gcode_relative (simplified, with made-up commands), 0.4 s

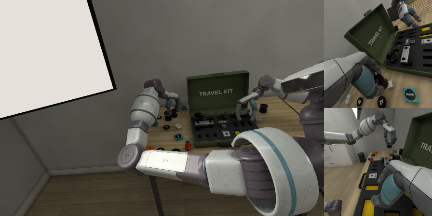R 612 -78 926, -56 25 -79, 39 92 1, 30, tips 21 23 153, 22 93 155, 9 54 93. L 786 335 972, 0 0 -100, -57 82 -1, 36, tips 21 -28 153, 34 -84 154, 8 -85 154. Base. Camera -223 477 1601, 86 -6 -51, -15 -98 -14

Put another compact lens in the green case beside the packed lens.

T1 G91 G1 X0.0 Y0.0 Z0.0 A0.0 B0.0 C0.0 S30.1
T2 G91 G1 X-25.1 Y-107.4 Z0.7 A-0.1 B-0.1 C-6.9 S21.2
